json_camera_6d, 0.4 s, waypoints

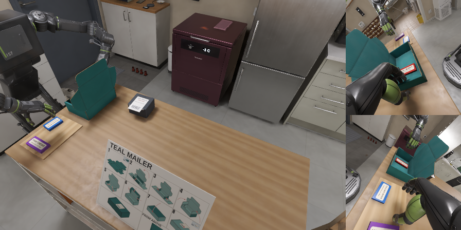R -646 16 974, -2 69 72, 65 -54 53, 72, tips 15 3 124, 21 90 125, 4 90 125, -12 90 122, -28 92 108. L -449 -256 1262, -4 69 72, 30 -68 67, 30, tips 15 -24 125, 21 -69 126, 4 -69 125, -13 -70 122, -28 -72 109. Base. Camera 1702, 3 -70 -71
{"right": {"position": [-0.646, 0.016, 0.974], "rotation": [-0.760, -0.483, 0.435, 0.649, -0.541, 0.535], "gripper": 0.072, "thumb": [0.015, 0.003, 0.124], "index": [0.021, 0.090, 0.125], "middle": [0.004, 0.090, 0.125], "ring": [-0.012, 0.090, 0.122], "little": [-0.028, 0.092, 0.108]}, "left": {"position": [-0.449, -0.256, 1.262], "rotation": [-0.952, -0.245, 0.183, 0.303, -0.678, 0.670], "gripper": 0.030, "thumb": [0.015, -0.024, 0.125], "index": [0.021, -0.069, 0.126], "middle": [0.004, -0.069, 0.125], "ring": [-0.013, -0.070, 0.122], "little": [-0.028, -0.072, 0.109]}, "base": [0.000, 0.000, 0.000]}

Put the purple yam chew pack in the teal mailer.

{"right": {"position": [-0.671, 0.082, 0.945], "rotation": [-0.854, -0.392, 0.341, 0.519, -0.605, 0.603], "gripper": 0.072, "thumb": [0.015, 0.003, 0.124], "index": [0.021, 0.090, 0.125], "middle": [0.004, 0.091, 0.125], "ring": [-0.012, 0.090, 0.122], "little": [-0.027, 0.092, 0.109]}, "left": {"position": [-0.449, -0.256, 1.262], "rotation": [-0.952, -0.245, 0.183, 0.303, -0.677, 0.670], "gripper": 0.029, "thumb": [0.015, -0.025, 0.125], "index": [0.021, -0.068, 0.125], "middle": [0.004, -0.069, 0.125], "ring": [-0.013, -0.070, 0.122], "little": [-0.028, -0.072, 0.109]}, "base": [0.000, 0.000, 0.000]}
